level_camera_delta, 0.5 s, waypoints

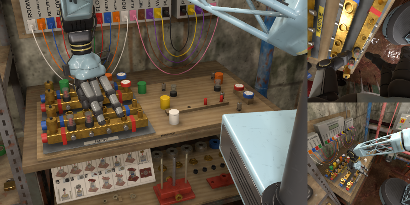R -207 499 897, 4 100 -4, 64 -5 -77, 37, tips 0 -31 175, 30 120 161, 0 29 178, -30 116 164. Camera 630, -1 48 88, 100 2 0

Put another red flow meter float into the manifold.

R598499548500424500501t500499500i500506495m500500500r500508493
